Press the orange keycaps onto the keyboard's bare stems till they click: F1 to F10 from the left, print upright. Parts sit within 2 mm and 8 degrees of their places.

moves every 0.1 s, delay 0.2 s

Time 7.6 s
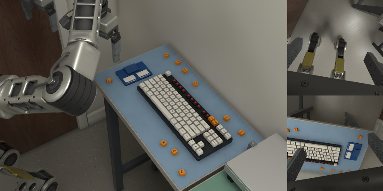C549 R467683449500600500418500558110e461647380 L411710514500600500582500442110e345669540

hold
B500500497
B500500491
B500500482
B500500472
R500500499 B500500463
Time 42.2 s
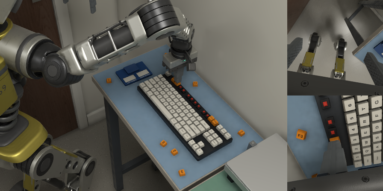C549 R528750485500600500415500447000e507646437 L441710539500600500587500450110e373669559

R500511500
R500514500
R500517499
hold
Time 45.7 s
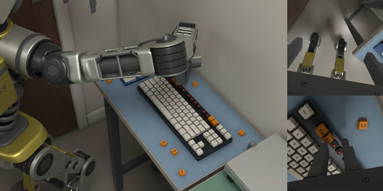C549 R532749483500600499596500528024e514662421 L441710539500600500587500450110e373669559

R512502506500445500500
R513502506500446500500
R514502507500454500500
R515502507500465500500
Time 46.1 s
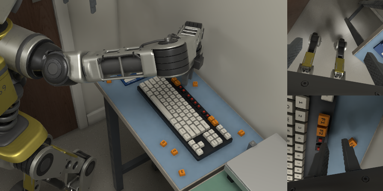C549 R537750485500600500544500590024e515665423 L441710539500600500587500450110e373669559

R514504508500481500500
R511505507500493500500
R506503504
hold
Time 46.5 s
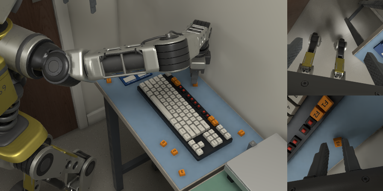C549 R543751489500600500502500600024e516666428 L441710539500600500587500450110e373669559

hold
hold
R501508498500501500504
R502515497
R501516498
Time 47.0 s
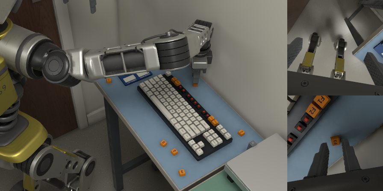C549 R544751489500600500502500600024e516666430 L441710539500600500587500450110e373669559

R500513500
R500508500
R500503500500500500483
hold
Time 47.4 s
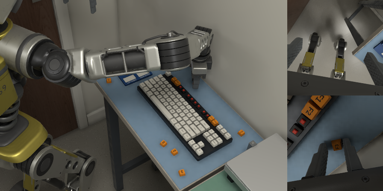C549 R545758488500600500502500600028e517668432 L441710539500600500587500450110e373669559

hold
R500501500
R500499500
R500492500
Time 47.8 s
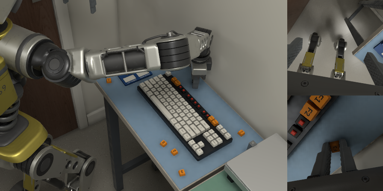C549 R545758489500600500502500600016e517668432 L441710539500600500587500450110e373669559

R499482500500501500500
R494471496500506500500e497494482
R489466493500514500500
R488475493500530500500
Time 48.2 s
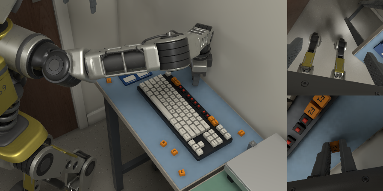C549 R544753488500600500504500600016e516667431 L441710539500600500587500450110e373669559

R490488494500545500490
R491495494500552500500
R491496494500553500500
R491497494500553501500
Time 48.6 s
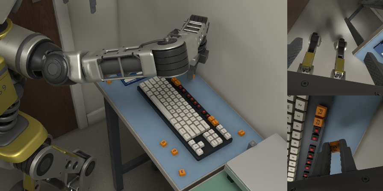C549 R539744485501600500553500585016e515664423 L441710539500600500587500450110e373669559

R491498495500554501500e498497495
R492499495499554500500e498496495
R493499495499554500500
R493499496500554500500
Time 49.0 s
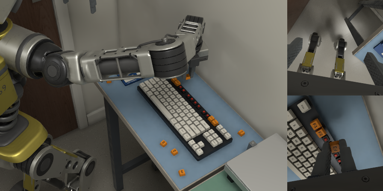C549 R535742483500600500598500520016e513662420 L441710539500600500587500450110e373669559

R494501497500553500500
R495502497500553500500
R496502498500554500500
R496502498500554500500
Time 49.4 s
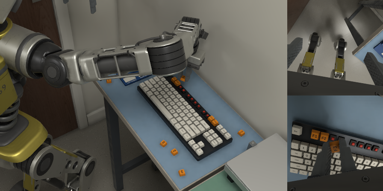C549 R533742481500600500582500443016e512659419 L441710539500600500587500450110e373669559

R497503499500554500500
R498504499500554500500
R499505499500554500500
R500506500500553500500
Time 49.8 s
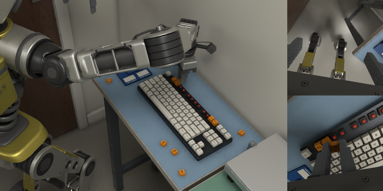C549 R531744481500600500515500401016e510654421 L441710539500600500587500450110e373669559

R500507501500552500500
R501508501500547500500
R501507500500539500500
R500505500500527500500
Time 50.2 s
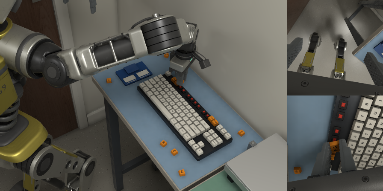C549 R531746481500600500440500420016e509649426 L441710539500600500587500450110e373669559

R500503500500517500500
R500502500500508500500
hold
hold
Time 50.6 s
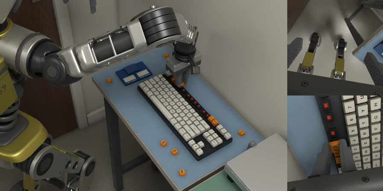C549 R531749481500600500415500447016e508647431 L441710539500600500587500450110e373669559

hold
R500504500
R499509501501499500500
R499511501
R500510500
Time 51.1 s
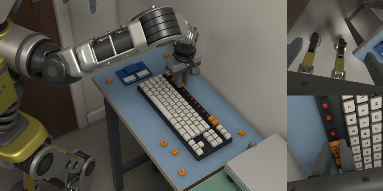C549 R531750481500600500415500447016e508647431 L441710539500600500587500450110e373669559

R500510500
R500513500
R500514500
R500513500
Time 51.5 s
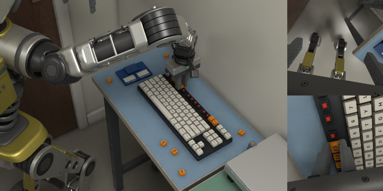C549 R531752481501600501415501447016e509648432 L440710539500600500587500450110e373669559

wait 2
R500506500
R500501500501500501510
R500500500501500500508
R500499500
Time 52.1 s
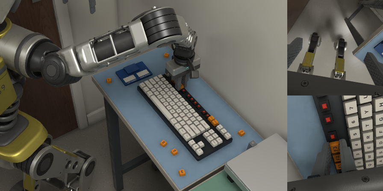C549 R531753481500600501415501447016e509649433 L440710539500600500587500450110e373669559

hold
R500498501
R500492501500498500500
R498485505500495500500
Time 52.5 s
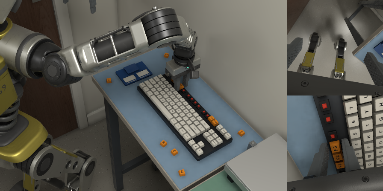C549 R531753481501600501415501447024e509648432 L441710539500600500587500450110e373669559

R493485521500489500500
R489488540499483500500
R486493551499482501500e502506536
R484498554500484501520e504514536
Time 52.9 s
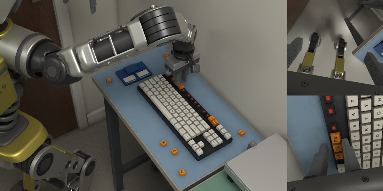C549 R530748485500600502420501439024e508647433 L441710539500600500587500450110e373669559

R484501555500485500500e503518537
R485503554500485500500e501519539
R487507547500485500500e498517537
R489510537501486500500
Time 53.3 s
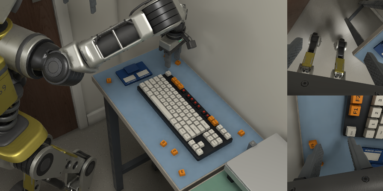C549 R523746508500600500438500421044e509652449 L441710539500600500587500450110e373669559

R493511523501488500500
R497510511501491500500
R500506503
R501502500500499500500
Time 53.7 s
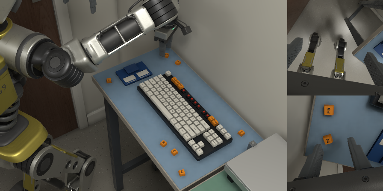C549 R519750525499600500456500410044e508658463 L441710539500600500587500450110e373669559

hold
R500500500
R500501500
R500507500
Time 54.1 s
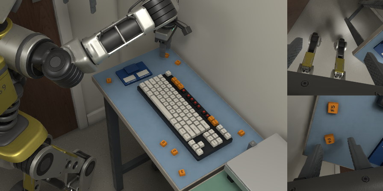C549 R519751525499600500460500408044e508659464 L441710539500600500587500450110e373669559

R501515500500500499500
R501516500
R500513500
R500508500
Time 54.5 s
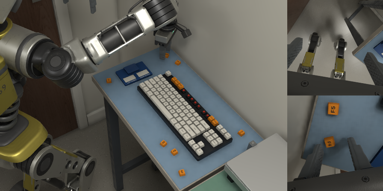C549 R519755525500600500460500408044e508661465 L441710539500600500587500450110e373669559

R500503499500500500467
hold
R500500500
hold
hold
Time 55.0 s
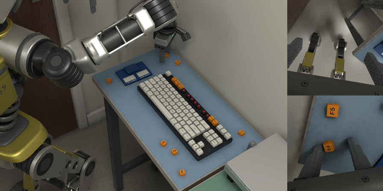C549 R519758525500600500460500408044e508662467 L441710539500600500587500450110e373669559

hold
hold
hold
R500499500
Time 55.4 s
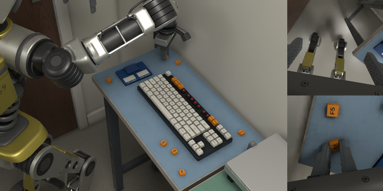C549 R519758525500600500460500408016e508662467 L441710539500600500587500450110e373669559

R500491500500500500494
R500481498
R501468488
R502461476500499500500e504478466
R504468462500492500500
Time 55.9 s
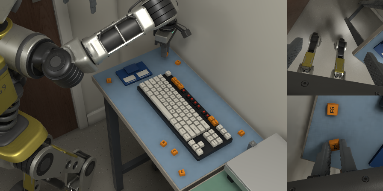C549 R519753524500600500460500408016e508660465 L441710539500600500587500450110e373669559

R507482453499483500490
R508492456499468500500
R508497462499455500500
R510499464499449500500
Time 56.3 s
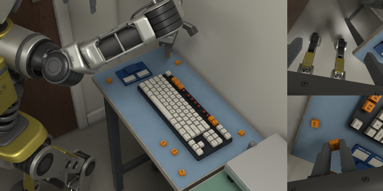C549 R521741507500600501478501402016e510653446 L441710539500600500587500450110e373669559

R512500465500447500500e506520458
R513502467500447500500e505524460
R513503470499447500500e503525466
R513505473499446500500e501524472
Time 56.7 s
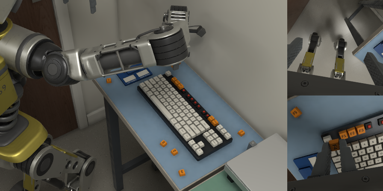C549 R525740492500600501552501415016e513658427 L441710539500600500587500450110e373669559

R512507477500446500500e499522475
R511509481500446500500
R510510485500446500500
R507511491500452500500
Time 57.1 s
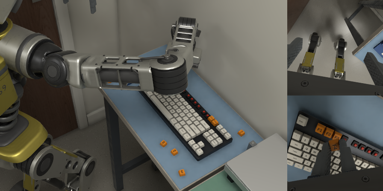C549 R531743481499600500598501479016e514669414 L441710539500600500587500450110e373669559

R504511495500460499500
R502509497500472499500
R501506499500483500500
R501503500500492500500
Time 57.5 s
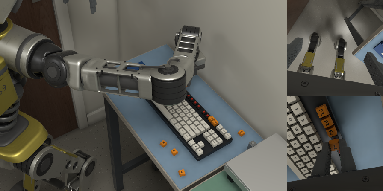C549 R533747477500600500590500544016e513674410 L441710539500600500587500450110e373669559

hold
hold
R500505500
R500510500499501499500
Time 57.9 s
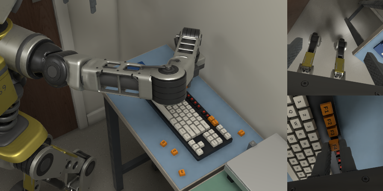C549 R534749477500600500584500554016e514674410 L441710539500600500587500450110e373669559

R500511500
R500509501
R500510500
R500512500
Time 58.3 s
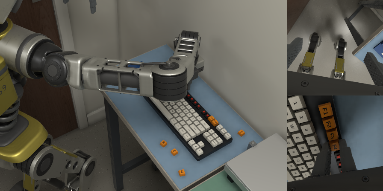C549 R534752477501600499585500553016e514673412 L441710539500600500587500450110e373669559

R500513500
hold
hold
R500506500
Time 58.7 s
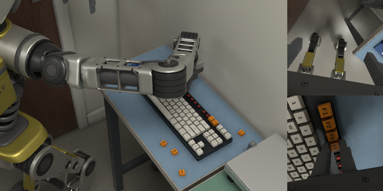C549 R534753477502600499585499553016e514673413 L440710539500600500587500450110e373669559

R500501500501500501510
R500500500501500500508
R500500500500500500500
hold
R500498501
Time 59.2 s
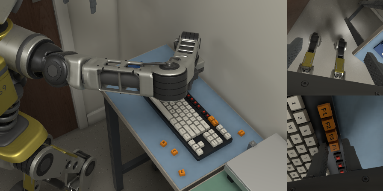C549 R534753477501600499585499553024e514674412 L441710539500600500587500451110e373670559

R500491502500499500500
R499484506500497500500
R495484524501493500500
R491489544501490500500e504472545
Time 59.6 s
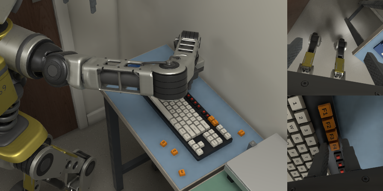C549 R534751477501600499584500553024e514673412 L441710539500600500587500450110e373669559

R488496556500490501500e503476560
R488501558500491501540e500486562
R489505552501491501540
R491508543501492501540
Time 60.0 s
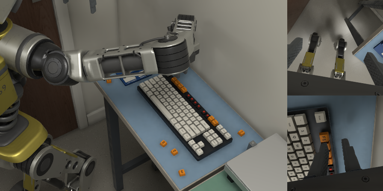C549 R530746493500600499577500564024e515663429 L441710539500600500587500450110e373669559

R495510527501494500515
R498510512501495500500
R500506503
R500502501
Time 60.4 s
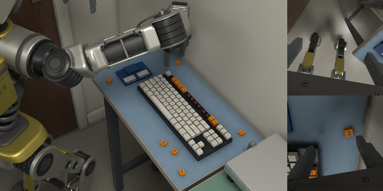C549 R526750512499600500569501572072e514663449 L441710539500600500587500450110e373669559

hold
R500500500
hold
hold
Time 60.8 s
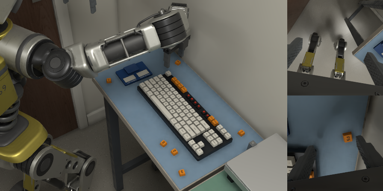C549 R526751513499600500567500574072e514663450 L441710539500600500587500450110e373669559

hold
R501508499
R502516499500500499500
R502517500
R501513500
R500508500
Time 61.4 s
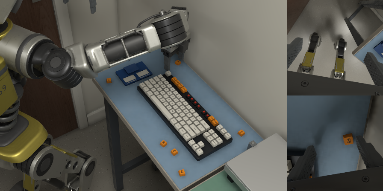C549 R527756513500600500567500574072e514665451 L441710539500600500587500450110e373669559

R500503500500500500460
R500500500500500500460
R500500500500500500460
R500500500500500500469
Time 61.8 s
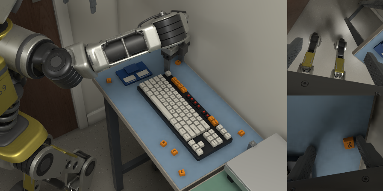C549 R527758513500600500567500574057e514666452 L441710539500600500587500450110e373669559

hold
hold
R500499500
R500491500500500500494
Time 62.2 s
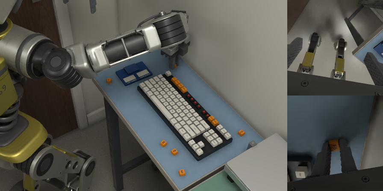C549 R527758513500600500567500574017e514666452 L441710539500600500587500450110e373669559

R501480498
R503467488500504500500
R506460475499507500500
R511468458499508500500e503494450
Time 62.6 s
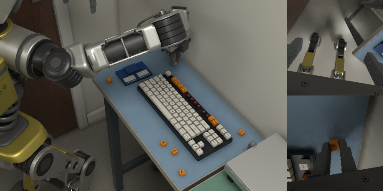C549 R527752512500600500568500574016e514664450 L441710539500600500587500450110e373669559

R515483445500508500490
R516495439500508500500
R515503440499507500500
R512511448499507500500
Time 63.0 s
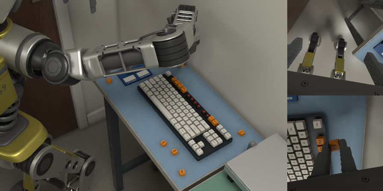C549 R532741492500600501576499565016e515662429 L441710539500600500587500450110e373669559

R510517459499507500500
R506518476499506500500
R502516490499504500500
R500509497
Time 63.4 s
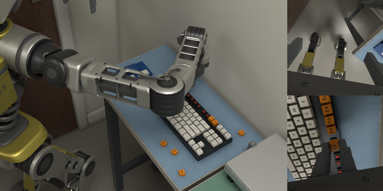C549 R537745472500600501582499557016e512679406 L441710539500600500587500450110e373669559

R501503499
hold
hold
R500505499500501501500
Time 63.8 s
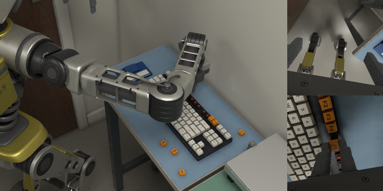C549 R537749471500600500584500555016e512683404 L441710539500600500587500450110e373669559

R501510498499502501500
R501511499
R500510500
R500511500
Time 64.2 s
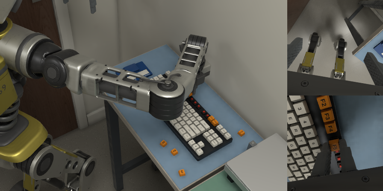C549 R538751470500600499585501553016e512682405 L441710539500600500587500450110e373669559

R500513499
R500514499
hold
hold
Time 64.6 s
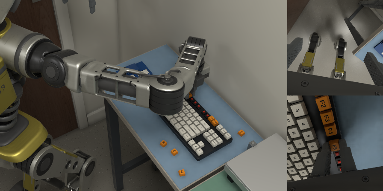C549 R537753471500600499585500553016e513679406 L440710539500600500587500450110e373669559

hold
R501507499
R501501499500501501510
R501500499500500501508
hold
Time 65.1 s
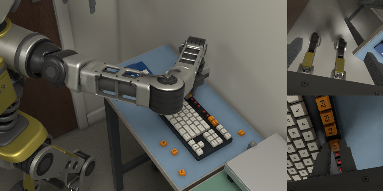C549 R537753471500600499585501553016e513679406 L440710539500600500587500450110e373669559

hold
R500498500501501500500
R500492500501503500500
R499486498500507500500
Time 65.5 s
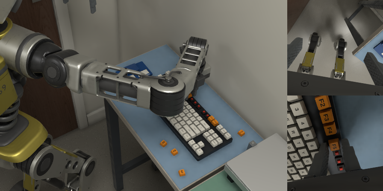C549 R538753470499600499585502553024e513680406 L441710539500600500587500450110e373669559

R496486489500518500500e492539484
R493489478500528500500e484557477
R492492466500533500500
R489494454499535500500e469551474
